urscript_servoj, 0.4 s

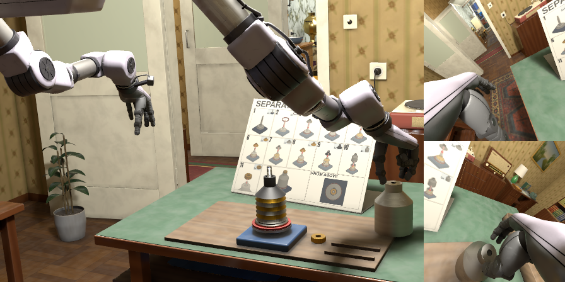R joints -3 39 65 10 -41 55, 390 -666 144, 0 0 -100, 62 -79 1, 48, tips 15 15 124, 23 78 126, 5 78 125, -11 40 66, -27 38 60. L joints 29 -14 63 163 56 -172, 635 25 224, 0 0 -100, -100 0 0, 96, tips 15 12 123, 26 -105 124, 5 -106 125, -16 -106 122, -40 -102 103. Torso joints 672. Base. Camera -1055 -567 575, 95 22 -22, 21 -98 -6
servoj([-0.0507, 0.6754, 1.1320, 0.1730, -0.7108, 0.9621]) # right
rq_move(127) # right
set_thumb([0.015, 0.015, 0.124]) # right
set_index([0.023, 0.078, 0.126]) # right
set_middle([0.005, 0.078, 0.125]) # right
set_ring([-0.011, 0.040, 0.066]) # right
set_little([-0.027, 0.038, 0.060]) # right
servoj([0.5097, -0.2388, 1.1007, 2.8536, 0.9803, -3.0094]) # left
rq_move(0) # left
set_thumb([0.015, 0.012, 0.123]) # left
set_index([0.026, -0.105, 0.124]) # left
set_middle([0.005, -0.106, 0.125]) # left
set_ring([-0.016, -0.106, 0.122]) # left
set_little([-0.040, -0.102, 0.103]) # left
set_torso([0.672])
set_base([0.000, 0.000, 0.0000])

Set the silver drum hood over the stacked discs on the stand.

servoj([-0.0088, 0.6375, 1.0429, 0.1433, -0.6563, 0.9408]) # right
rq_move(150) # right
set_thumb([0.015, 0.020, 0.124]) # right
set_index([0.022, 0.072, 0.126]) # right
set_middle([0.005, 0.073, 0.125]) # right
set_ring([-0.011, 0.040, 0.067]) # right
